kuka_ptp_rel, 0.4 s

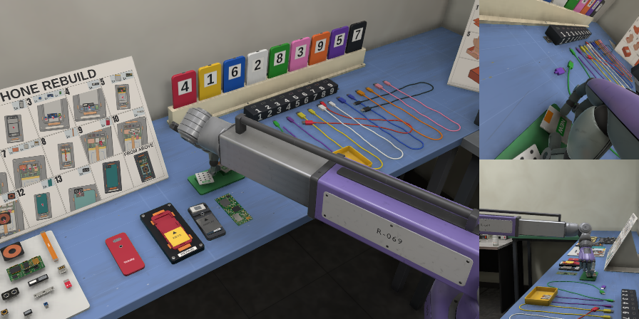R joints 25 85 206 -38 -86 93, 636 -398 16, 0 -1 -100, -43 -90 1, 11, tips 18 25 104, 18 70 106, 7 32 76, -8 29 69, -16 30 60. Torso joints 592. Base. Camera 363 553 851, 18 -75 -63, -96 -26 3

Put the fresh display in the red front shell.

PTP_REL {A1 -1.57, A2 2.34, A3 -13.3, A4 0.04, A5 -0.23, A6 -3.61}
GRIP(0.0)
SET_thumb({thumb_x -1.1, thumb_y 1.0, thumb_z -0.7})
SET_middle({middle_x 0.5, middle_y 0.3, middle_z -1.4})
SET_ring({ring_x 0.1, ring_y 0.4, ring_z -2.0})
SET_little({little_x -0.7, little_y 0.0, little_z -1.0})
